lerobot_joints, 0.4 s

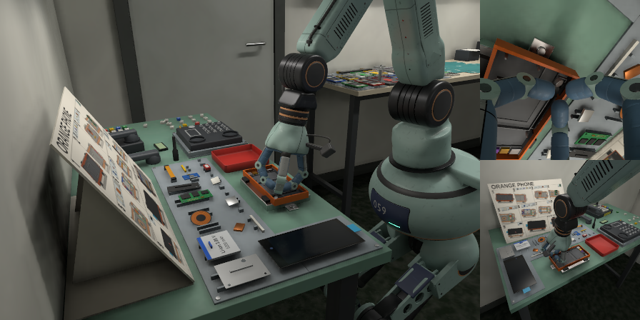R joints -8 3 123 -2 27 9, 419 65 37, 25 5 -97, 97 0 25, 13, tips 0 -14 133, 13 7 133, -13 7 133. Torso joints 119. Base. Camera 739 673 394, -34 -86 -38, -92 38 -4
{"j1.pos": -8.3, "j2.pos": 3.2, "j3.pos": 122.9, "j4.pos": -1.7, "j5.pos": 27.1, "j6.pos": 8.9, "grip.pos": 9, "thumb_x.pos": 0.0, "thumb_y.pos": -14.4, "thumb_z.pos": 133.1, "index_x.pos": 13.2, "index_y.pos": 7.3, "index_z.pos": 133.2, "middle_x.pos": -12.5, "middle_y.pos": 7.1, "middle_z.pos": 133.3, "t1.pos": 118.6, "forward.pos": 0.0, "left.pos": 0.0, "turn_left.pos": 0.0}

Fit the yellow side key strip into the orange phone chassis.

{"j1.pos": -9.7, "j2.pos": 9.2, "j3.pos": 111.0, "j4.pos": -3.1, "j5.pos": 45.8, "j6.pos": 11.2, "grip.pos": 9, "thumb_x.pos": 0.0, "thumb_y.pos": -13.9, "thumb_z.pos": 133.0, "index_x.pos": 12.2, "index_y.pos": 7.1, "index_z.pos": 132.3, "middle_x.pos": -12.5, "middle_y.pos": 7.1, "middle_z.pos": 132.3, "t1.pos": 118.6, "forward.pos": 0.1, "left.pos": -0.2, "turn_left.pos": 0.0}
